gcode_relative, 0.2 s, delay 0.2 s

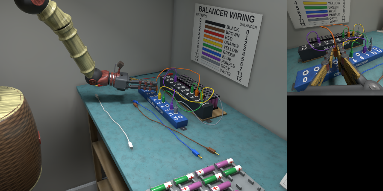R 731 58 95, 91 -37 -18, -38 -92 -2, 11. Base. Camera 239 -877 576, 38 80 -45, 90 -43 0

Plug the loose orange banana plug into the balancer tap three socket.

G91 G1 X0.4 Y0.0 Z-4.8 A0.1 B0.3 C0.0 S0.0
